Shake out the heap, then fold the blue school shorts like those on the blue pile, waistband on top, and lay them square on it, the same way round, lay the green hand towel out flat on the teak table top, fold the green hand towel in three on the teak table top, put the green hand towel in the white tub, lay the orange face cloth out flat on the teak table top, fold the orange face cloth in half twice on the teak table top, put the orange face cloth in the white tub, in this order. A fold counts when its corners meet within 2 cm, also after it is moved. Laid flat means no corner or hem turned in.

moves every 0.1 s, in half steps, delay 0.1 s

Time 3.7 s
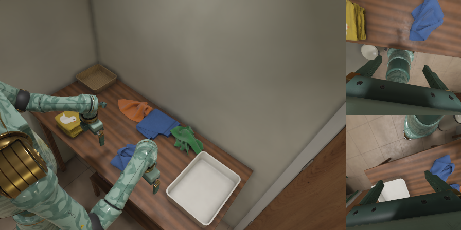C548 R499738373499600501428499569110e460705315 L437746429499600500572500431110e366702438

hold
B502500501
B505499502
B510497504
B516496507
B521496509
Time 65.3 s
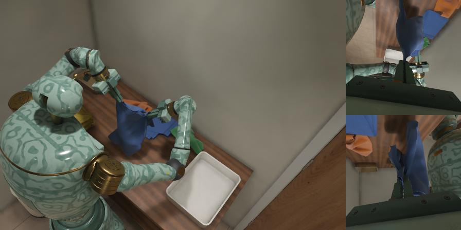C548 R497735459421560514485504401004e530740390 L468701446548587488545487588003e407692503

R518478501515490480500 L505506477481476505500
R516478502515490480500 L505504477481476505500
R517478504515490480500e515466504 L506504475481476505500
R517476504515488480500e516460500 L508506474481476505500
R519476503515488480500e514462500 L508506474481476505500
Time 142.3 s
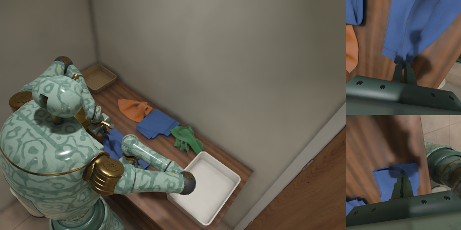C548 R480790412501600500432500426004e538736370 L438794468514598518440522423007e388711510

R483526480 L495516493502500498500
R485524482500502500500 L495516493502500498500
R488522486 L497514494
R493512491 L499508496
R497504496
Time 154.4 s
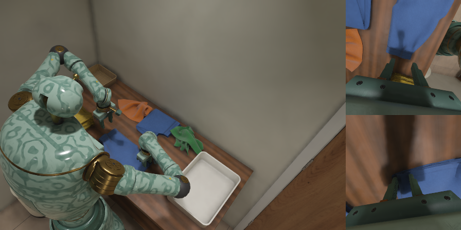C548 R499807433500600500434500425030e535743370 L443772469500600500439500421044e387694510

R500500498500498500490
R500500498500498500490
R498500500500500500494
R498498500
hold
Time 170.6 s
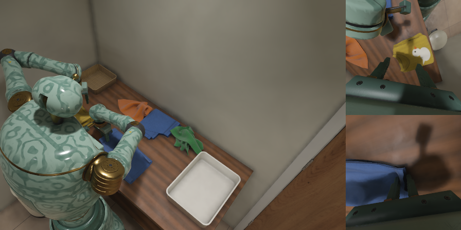C548 R438809469512599489426516566014e484732431 L404760493500600500402500480070e332699501

R500506500500500502493
R500506500500500502493
R500506500500502500494
R500506500500502500494
R500506500500500500494
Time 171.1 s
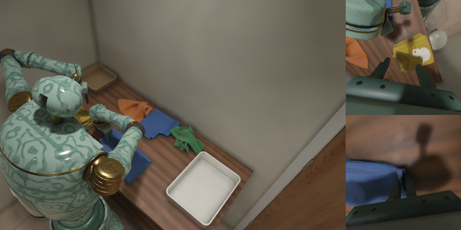C548 R438809469512599489426516566013e484733431 L404760493500600500402500480070e332699501

hold
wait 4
R502492500
R504478497
R506466497502502502500
R507460495503502504500
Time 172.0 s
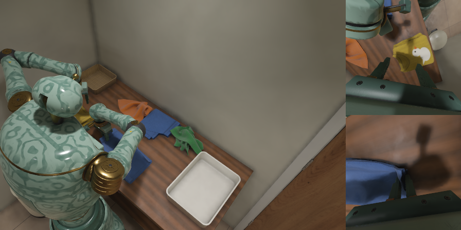C548 R439806469511599489426516566012e487730431 L404760493500600500402500480070e332699501

R511456490503500506500
R514452488505500507500
R518454485507502507500
R521456481507502509500
R523460480507500509500
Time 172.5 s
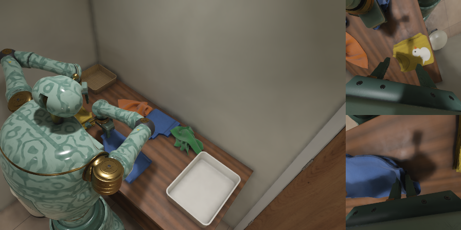C548 R442794466505600495426507567010e500722428 L404760493500600500402500480070e332699501

R525466480507500507500
R523472480505500505500
R519478481503500504500
R510486488500502502490
R503496495500502502500
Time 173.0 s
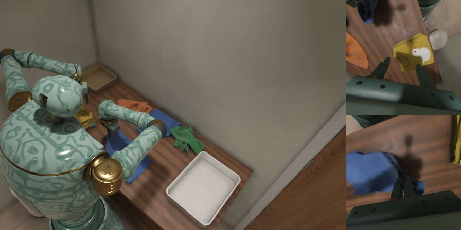C548 R449786461500600500426500567005e510718424 L404760493500600500402500480070e332699501

L500500500
hold
hold
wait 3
R509488493502500502500 L511500494500494500500
R520476483505498503500 L523500490500490500500
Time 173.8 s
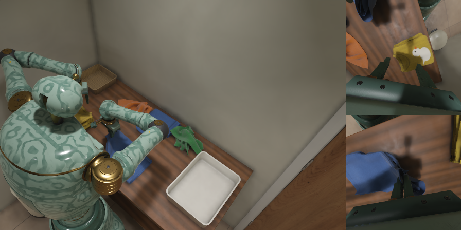C548 R449785460499600500426499568005e511718423 L404760493500600500402500479070e333698502

R527472478505498505500 L531500489500486500500
R529474475503498506500 L532500487500484500500
R531474475503500506500e541496465 L532500487500484500500
R532474473505500505500 L534502487500484500500
R536478468507498507500 L536502484500482500500
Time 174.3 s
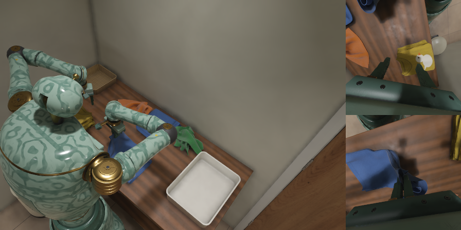C548 R456778454494600505426492567005e523716413 L413760490500600500406500466070e344696507

R539480466507498507500 L537502480498480500500
R541486465505498507500 L535502479498478500500
R543492465505498507500 L533502479500478500500
R545498461507500509500 L533502477500482500500
R546504459510500511500 L533502475500484498500
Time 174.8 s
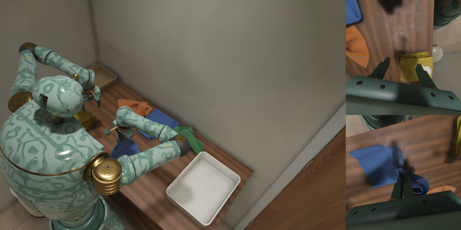C548 R467774445487599511426483565005e536717395 L423761485499600500414499448070e357693510

R548514456510500511500 L531504475500486498500
R550522456510500511500 L529506477500488500500
R550526456510500511500 L527506478500488500500
R550530454508500511500 L529506475500488500500
R546530457510500511500 L529506475500488500500
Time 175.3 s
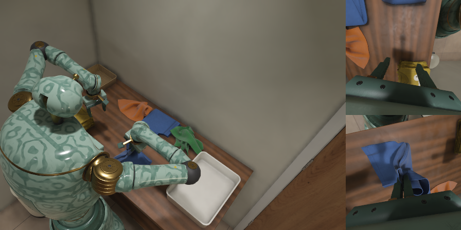C548 R481779433476595520428469562005e543723366 L431763479500600500422500438070e370691511

R544532459510500511500 L531506475500488500500e546490499
R541534462510500511500 L531506475500488498500e548488495
R539536464510500513500 L530506473500490498500e546494495
R536538468508500511500 L528506472500490500500
R532538471508500511500 L528506472500490500500
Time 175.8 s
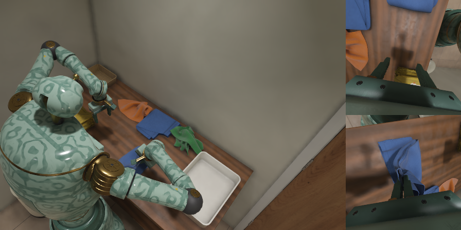C548 R492789423466590529433456559005e541724342 L440765472500600500429500429070e383689510

R530536471509500509500 L528506473500492500500
R526534474507498509500 L528504473500492500506
R523532478507498509500 L526504472500492500500
R520530483507500507500 L526506472500492498504
R516528483505500505500 L526506472500492498500
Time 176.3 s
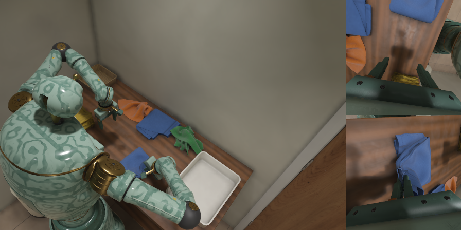C548 R500799417459584535437446555005e538723333 L447766464499600500435500424079e395688507

R512524486503500506500 L522504474500494500500
R507512493 L512502484
hold
hold
hold
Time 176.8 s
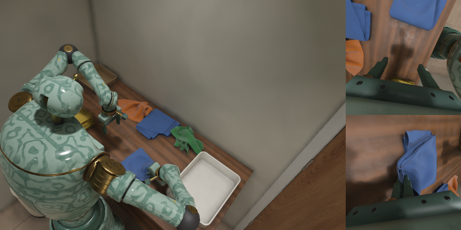C548 R502803414456582537439443554005e538723331 L451767460500600500438500422080e400688505

hold
R502504498502500500521
R503504495502500500535
R511500490
R516494487
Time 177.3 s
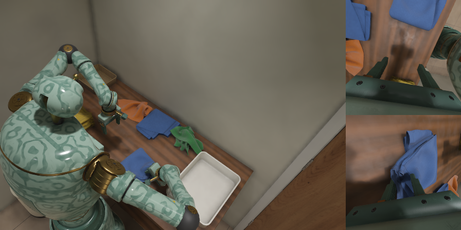C548 R503803414456582537438443554040e538723330 L451767460500600500438500422080e400688505

R511496490
hold
L500500500
hold
R502496498500498500505
R511484490497496496500
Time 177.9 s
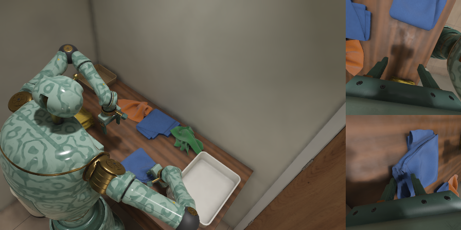C548 R504803412456582537438442554040e537722329 L451767460500600500438500422080e400688505

R522472485495496491506
R524466484494494489500
R520466487494492489500
R511470494496488488500
R504472501498482488500
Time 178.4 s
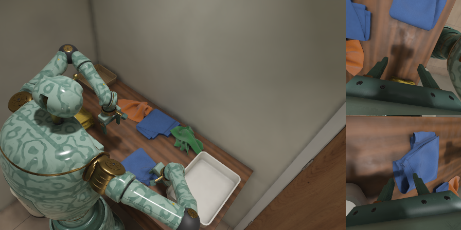C548 R510795409462587531431450552050e537717326 L451767460500600500438500422080e400688505

R501472504500478490500
R503470504500478490500
R501470504498478488500
R501470504498478488503
R501468506500476488500
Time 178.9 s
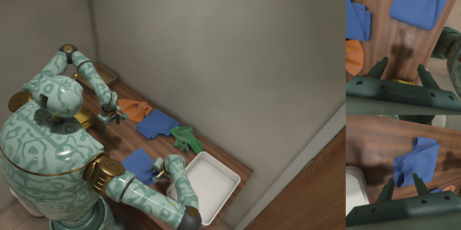C548 R510787410466591523416459537050e538716328 L451767460500600500438500422080e400688505

R499470506500474488500
R499470506500474488500
R499472508500476488500
R497474509498474488500
R495474509498474488500
